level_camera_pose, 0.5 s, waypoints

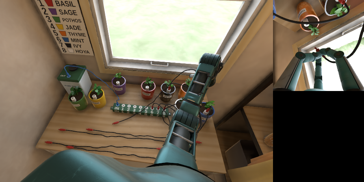R 347 536 532, 13 67 73, -43 -62 65, 0, tips 0 2 145, 10 6 151, -10 6 151. Base. Head 41 52. Camera 814, 0 78 62, 100 0 0
R587634383513567573457438565000t500500500i500500500m500500500 B500500500 E500500

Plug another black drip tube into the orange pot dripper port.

R591655386509568573505427568025t500510492i469482473m532482473
